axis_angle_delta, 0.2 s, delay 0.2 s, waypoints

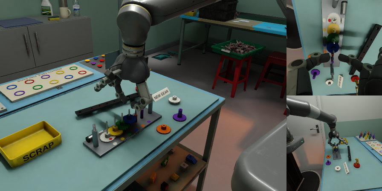R 553 108 109, 9 2 -100, 98 17 9, 21, tips 0 -23 157, 30 125 156, 0 21 161, -30 125 157. Base. Camera 34 471 493, 68 -55 -49, -62 -79 3

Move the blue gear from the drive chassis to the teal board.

position: 0.0 0.0 -2.0; rotation: 0.58 -0.41 0.70 0.3; gripper: 2.1; thumb: 0.0 0.0 0.0; index: 0.0 0.0 0.0; middle: 0.0 0.0 0.0; ring: 0.0 0.0 0.0
base: 0.0 0.0 0.0
